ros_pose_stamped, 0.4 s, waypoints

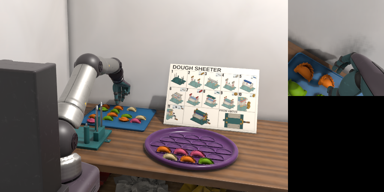R 835 48 52, 0 0 -100, 100 -8 0, 40, tips 15 20 124, 24 75 125, 7 74 126, -10 40 66, -21 39 60. Base. Camera -701 -413 547, 94 20 -28, 22 -98 3
pose: {position: {x: 0.8354, y: 0.0485, z: 0.0523}, orientation: {x: -0.735, y: -0.678, z: 0.000, w: 0.001}}
gripper: {position: 0.0399}
thumb: {thumb_x: 0.0147, thumb_y: 0.0196, thumb_z: 0.1241}
index: {index_x: 0.0242, index_y: 0.0746, index_z: 0.1255}
middle: {middle_x: 0.0066, middle_y: 0.0744, middle_z: 0.1256}
ring: {ring_x: -0.0096, ring_y: 0.0401, ring_z: 0.0659}
little: {little_x: -0.0210, little_y: 0.0391, little_z: 0.0595}
base: {forward: 0.0000, left: 0.0000, turn_left: 0.000}

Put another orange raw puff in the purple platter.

pose: {position: {x: 0.8368, y: 0.0476, z: 0.0225}, orientation: {x: -0.735, y: -0.678, z: -0.001, w: 0.001}}
gripper: {position: 0.0396}
thumb: {thumb_x: 0.0146, thumb_y: 0.0197, thumb_z: 0.1241}
index: {index_x: 0.0242, index_y: 0.0746, index_z: 0.1254}
middle: {middle_x: 0.0065, middle_y: 0.0744, middle_z: 0.1256}
little: {little_x: -0.0216, little_y: 0.0390, little_z: 0.0595}
base: {forward: -0.0001, left: -0.0002, turn_left: 0.000}
